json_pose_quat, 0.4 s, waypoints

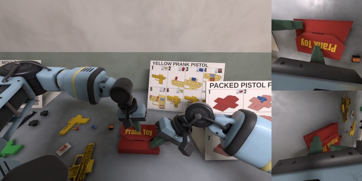R 442 87 844, -30 51 -80, -34 73 59, 0. L 474 174 850, 13 -24 -96, -28 92 -27, 0. Base. Camera 221 43 1229, 74 42 -53, 49 -87 0
{"right": {"position": [0.442, 0.087, 0.844], "rotation": [0.090, 0.215, -0.925, -0.299], "gripper": 0.000}, "left": {"position": [0.474, 0.174, 0.850], "rotation": [0.046, -0.149, 0.979, -0.130], "gripper": 0.000}, "base": [0.000, 0.000, 0.000]}

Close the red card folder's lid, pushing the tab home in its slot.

{"right": {"position": [0.441, 0.086, 0.831], "rotation": [0.093, 0.214, -0.928, -0.290]}, "left": {"position": [0.474, 0.173, 0.841], "rotation": [0.044, -0.149, 0.979, -0.129]}}
